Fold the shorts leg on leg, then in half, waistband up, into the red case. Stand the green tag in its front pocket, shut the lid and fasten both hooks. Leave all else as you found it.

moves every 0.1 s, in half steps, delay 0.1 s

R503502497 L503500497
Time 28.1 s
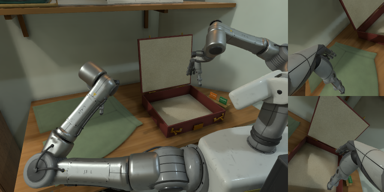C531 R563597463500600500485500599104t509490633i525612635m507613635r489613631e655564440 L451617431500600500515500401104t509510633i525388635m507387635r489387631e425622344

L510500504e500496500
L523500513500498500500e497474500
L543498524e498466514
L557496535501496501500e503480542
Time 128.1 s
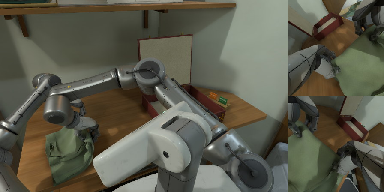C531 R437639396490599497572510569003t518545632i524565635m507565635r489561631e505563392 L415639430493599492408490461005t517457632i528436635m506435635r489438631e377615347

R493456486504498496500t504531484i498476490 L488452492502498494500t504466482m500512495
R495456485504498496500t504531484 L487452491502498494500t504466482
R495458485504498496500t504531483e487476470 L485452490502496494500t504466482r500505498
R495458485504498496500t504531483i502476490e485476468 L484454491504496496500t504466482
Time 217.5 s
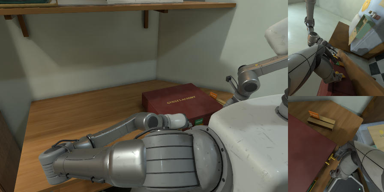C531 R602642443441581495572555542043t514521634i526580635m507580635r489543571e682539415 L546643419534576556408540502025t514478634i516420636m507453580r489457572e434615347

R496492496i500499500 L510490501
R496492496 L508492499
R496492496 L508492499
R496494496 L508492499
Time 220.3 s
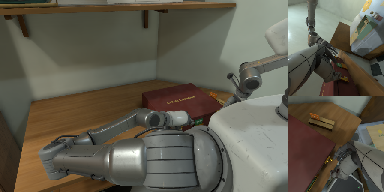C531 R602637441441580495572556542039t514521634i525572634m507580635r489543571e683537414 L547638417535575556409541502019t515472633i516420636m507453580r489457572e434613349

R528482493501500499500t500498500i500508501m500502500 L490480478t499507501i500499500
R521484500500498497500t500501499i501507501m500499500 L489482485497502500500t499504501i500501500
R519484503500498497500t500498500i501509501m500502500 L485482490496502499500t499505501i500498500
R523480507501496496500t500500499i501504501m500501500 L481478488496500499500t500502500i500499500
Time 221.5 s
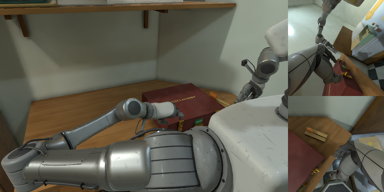C531 R621620444449586493574547549054t513516634i526586635m507587635r489543571e697532396 L530621406540578548411545500030t513481634i516417635m507453580r489457572e422601333

R535468509501494493500t499496500i500503500m500503500 L469466483494502498500t500503500i500497500
R535468509502496494500t500499500i500501500m500501500 L469468483493500496500t500501500i500499500
R533470508502496494500t499497500i500503500m500503500 L472470483494500495500t499503500i500497500
R530472508502496494500t500499500i499500500m500501500 L475472486496500496500t500501500i500499500
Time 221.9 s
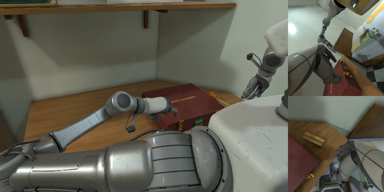C531 R628613447454588492574543552059t513514634i526588635m507589635r489543571e701532390 L522613402542580543412548498034t513484634i516414635m507453580r489457572e419597325

R523478507501496496500t499497500i500503500m500503500 L478476489496500499500t499503500i500497500
R519484503500498497500t499494500i500506500m500505500 L487482491497502500500t499506500i500494500
R514490502t499491500i500509500m500509500 L494490495499502499500t499509500i500491500
R507496501501500499500t498490500i500510500m500510500 L499496499t498510500i500490500
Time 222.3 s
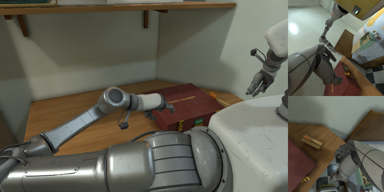C531 R633609448457590492574540554072t511507634i525595635m507595635r489543571e703533386 L518609400544580541413549498044t512490634i516407635m507453580r489457572e418594319

Rt498489500i500510500m500511500 Lt498511500i500490500
Rt498489500i500508501m500510500 Lt498511500i500490500
Rt499490499i500509500m500510500 Lt498510499i500490499
Ri500506499 Lt499509499i501491499
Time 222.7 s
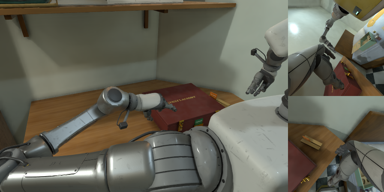C531 R633609448457590492574540554098t509493634i526607636m507608635r489543571e703532386 L518609400544580541413550497063t510503634i516395635m507453580r489457572e418594319

Li500495499
R504500498
Ri500501500
hold
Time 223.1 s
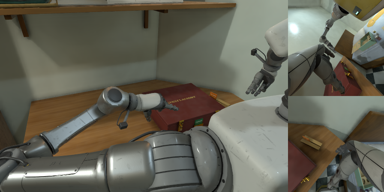C531 R633609448457590492574540554104t509490633i526612635m507612635r489543571e703533386 L518609400544580541413550497074t509510633i516388634m507453580r489457572e418594319

hold
hold
hold
hold
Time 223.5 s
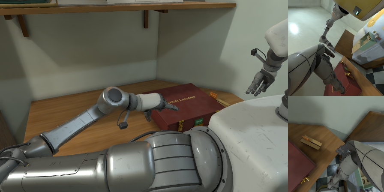C531 R633609448457590492574540554104t509490633i526613635m507612635r489543571e703533386 L518609400544580541413550497074t509510633i516388634m507453580r489457572e418594319

hold
hold
hold
hold
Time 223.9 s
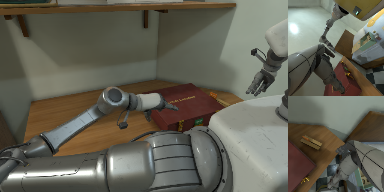C531 R633609448457590492574540554104t509490633i526613635m507612635r489543571e703533386 L518609400544580541413549497074t509510633i516388634m507453580r489457572e418594319

hold
hold
hold
hold
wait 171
done
